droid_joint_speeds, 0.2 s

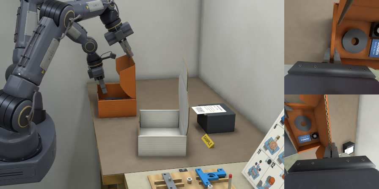R joints -54 53 1 53 -36 77 -28, 495 187 1099, 46 -3 -89, 89 -5 46, 2. L joints 35 11 15 120 -29 31 -5, 398 348 895, 27 -1 -96, -7 -100 0, 9. Torso joints 477. Base. Camera 248 -1378 1459, 18 93 -32, 98 -19 0

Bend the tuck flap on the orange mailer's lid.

[-0.19, -0.08, -0.29, 0.46, -0.49, -0.62, 0.38, 1.00, 0.00, 0.00, 0.00, 0.00, 0.00, 0.00, 0.00, 0.93, 0.000, 0.000, 0.000, 0.00]
